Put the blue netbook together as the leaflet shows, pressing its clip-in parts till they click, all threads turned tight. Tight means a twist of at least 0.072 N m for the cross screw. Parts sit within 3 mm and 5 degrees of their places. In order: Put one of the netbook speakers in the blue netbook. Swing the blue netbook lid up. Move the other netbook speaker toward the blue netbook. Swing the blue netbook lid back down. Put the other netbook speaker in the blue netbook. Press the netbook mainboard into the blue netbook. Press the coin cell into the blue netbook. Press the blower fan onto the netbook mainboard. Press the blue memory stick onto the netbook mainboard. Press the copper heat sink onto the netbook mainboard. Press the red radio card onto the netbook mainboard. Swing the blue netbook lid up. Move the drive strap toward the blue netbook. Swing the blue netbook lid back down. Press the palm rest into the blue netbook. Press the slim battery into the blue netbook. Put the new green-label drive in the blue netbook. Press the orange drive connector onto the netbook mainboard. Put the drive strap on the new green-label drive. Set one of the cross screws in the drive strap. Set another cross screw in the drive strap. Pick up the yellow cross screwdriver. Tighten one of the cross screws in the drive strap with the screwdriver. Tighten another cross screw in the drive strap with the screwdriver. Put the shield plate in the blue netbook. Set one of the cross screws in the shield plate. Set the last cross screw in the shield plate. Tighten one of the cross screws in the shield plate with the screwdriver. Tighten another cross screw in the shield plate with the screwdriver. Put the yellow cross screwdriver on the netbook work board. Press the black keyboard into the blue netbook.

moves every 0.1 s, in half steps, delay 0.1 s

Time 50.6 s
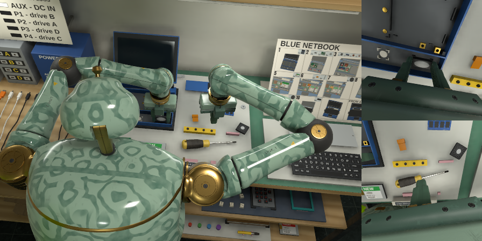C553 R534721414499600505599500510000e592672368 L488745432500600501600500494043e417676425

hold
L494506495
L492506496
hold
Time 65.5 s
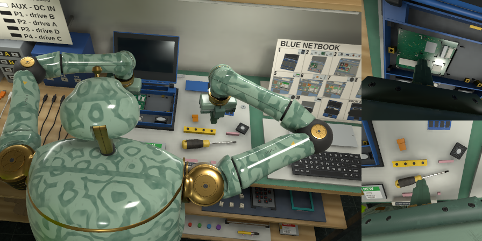C553 R534721414499600505599500510000e592672368 L455745451500600499600500493000e388678427

hold
hold
L499498496
L499496496
hold
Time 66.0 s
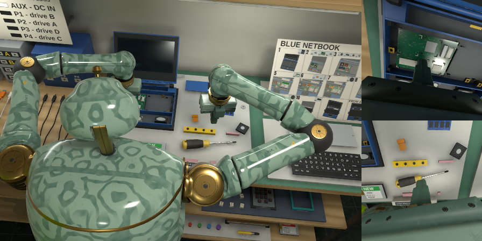C553 R534721414499600505599500510000e592672368 L455745451500600499600500493000e388678427

L499496498
hold
hold
R510504512502500499534 L500490500
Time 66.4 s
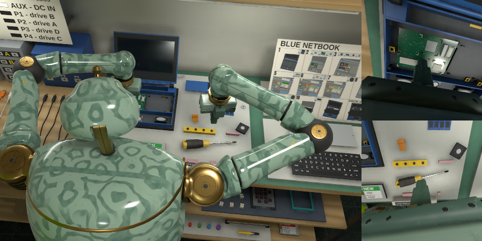C553 R534721414499600505599500510000e592672368 L455745450500600499600500493000e388678426

R523508526504502501500 L500480500
R543514550506504500500 L497464499
R558520572511506501500 L490450495
R568522586513506500500 L468448485502502499500
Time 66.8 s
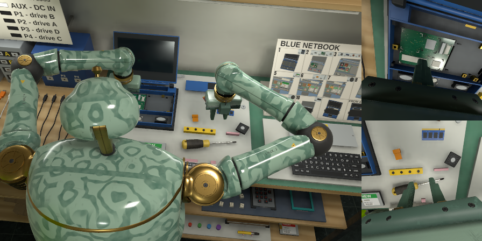C553 R540723422499600508600500509034e593674367 L454739450500600500600500493000e387676426

R572524589515506500500 L444456474502504499500
R572524589515506500500 L419466460502508499500
R574524590515506500500 L401472451502510499500
R572524589515508500500 L394476447502510499500
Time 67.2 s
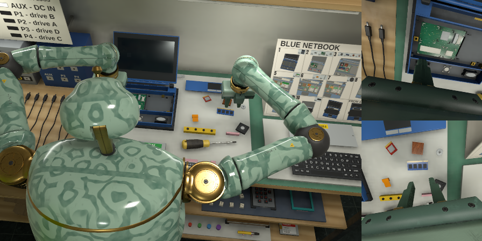C553 R555729441499599517600500504034e593679369 L441731444501600502599499489000e375669421

R568528584514508498500 L391476446502510499500
R554534565512504498500 L391476446501510502500
R537538545508502500500 L394476447501508502500
R520532523 L396478449501508502500
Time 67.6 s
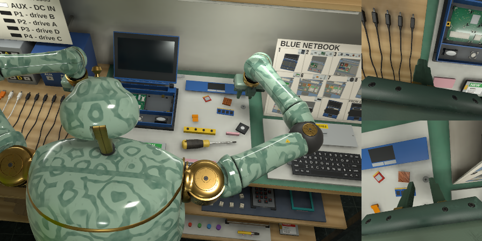C553 R568736456500597524600500500034e592683374 L419726433502600504598499481000e352669408

R504522507504502499500e500502500 L404480452501508502500
R500512500 L425484461501508502500
L450490474
L476496489
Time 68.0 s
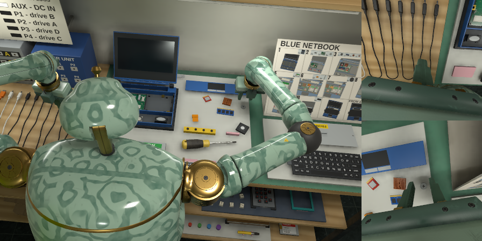C553 R570740458500597526600500499034e591684375 L400721424502600506597499476000e334673389

hold
hold
hold
R499508496
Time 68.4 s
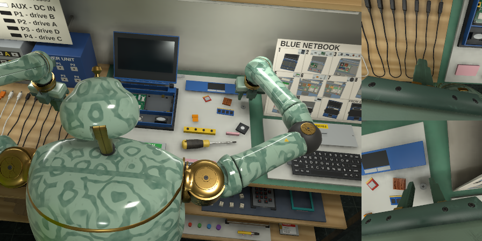C553 R570740458500597526600500499034e591684375 L399722424502600505597500476000e334673388

R498518492
R498532488
R498538486
R499530490
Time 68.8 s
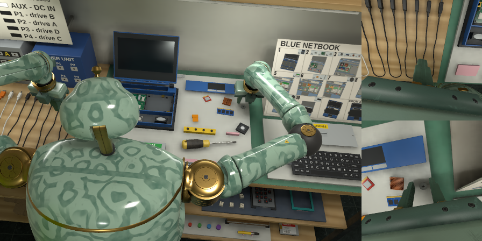C553 R569746456500597526600500499034e592686373 L399722424502600505597500476000e334673388

R498518494
R499506498
hold
hold
R502500499500498500497
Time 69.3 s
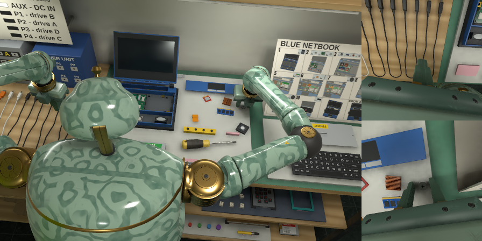C553 R569748455500597526600500499034e592687373 L399722424502600505597500476000e334673388

hold
R502500499500500500497
hold
R500500500500500500497
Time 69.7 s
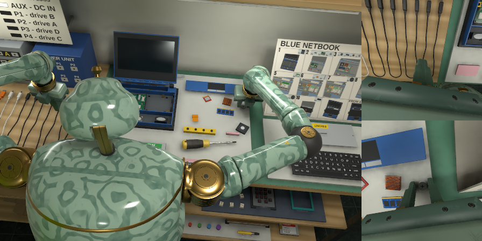C553 R569748456500597526600500500028e592687373 L399722424502600505597500476000e334673388

hold
R499500498502500499497
hold
R499500498500500500497
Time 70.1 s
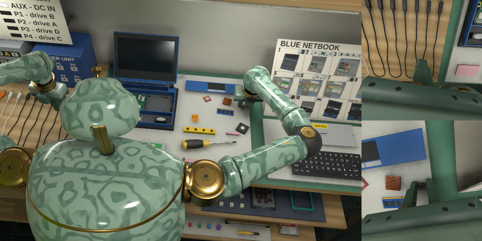C553 R569748456500597526600500500022e592687373 L399722424502600505597500476000e334673388

hold
R500500500500500500497
hold
R500500500500500500497
hold
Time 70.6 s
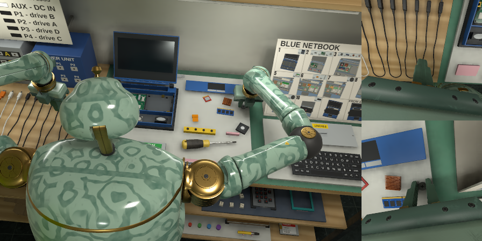C553 R569748455500597526600500500019e593687373 L399722424502600505597500476000e334673388

hold
R500492500500500500497
R499478498
R497458499
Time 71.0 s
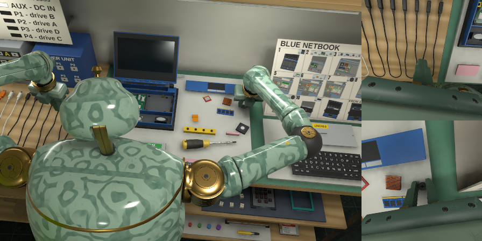C553 R569747456500597526600500500019e592687373 L399722424502600505597500476000e334673388

R491444497
R469450493500502500500
R440462489
R409480484498502501500
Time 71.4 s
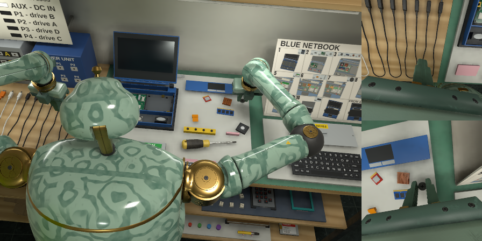C553 R563737454500596526600500499019e592683373 L399722424502600505597500476000e334673388

R389492480e480478536
R380498477500502500500e475474541
R375498476
R375500476498502501500
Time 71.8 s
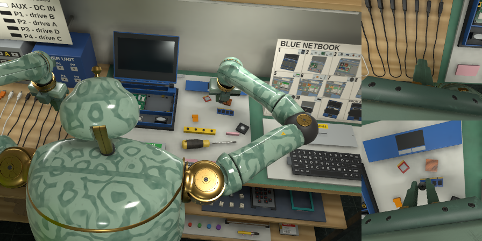C553 R538736450501596526600500497019e587678382 L399722424501600505597500476000e334673388

R375500476
R375500476501502502500
R375498476
R377498475501502502500
